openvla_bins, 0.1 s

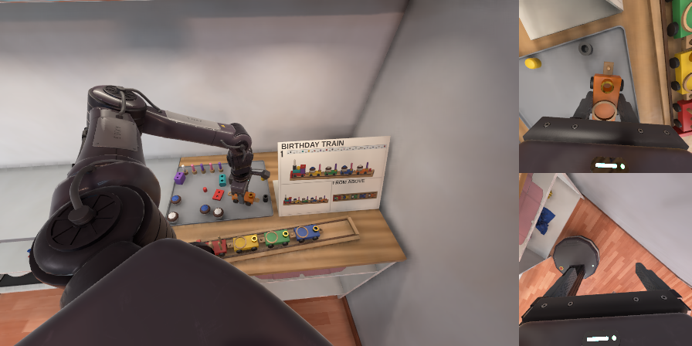R 409 423 221, 0 67 74, 74 50 -45, 110. L -63 91 791, 0 67 75, -24 72 -65, 43. Base. Head 42 48. Camera 720, 0 -67 -74

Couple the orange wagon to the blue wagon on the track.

128 128 128 128 128 128 255 136 127 120 128 126 125 77 128 128 128 128 128
